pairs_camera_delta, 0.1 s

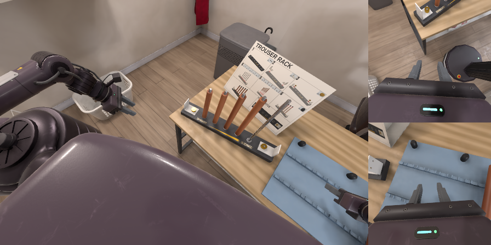R 578 256 535, 21 -6 98, 93 32 -18, 37. L -227 -61 615, 49 33 81, 24 84 -49, 41. Base. Head 31 60. Camera 694, 0 -50 -87

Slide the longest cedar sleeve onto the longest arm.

R: position x=+47 y=+39 z=-22 rotation rx=-8.0 ry=+0.2 rz=+7.4 | L: position x=+0 y=+0 z=+0 | base forward=+0 left=+0 turn_left=+0.0 | head pan=-0.1 tilt=+0.0
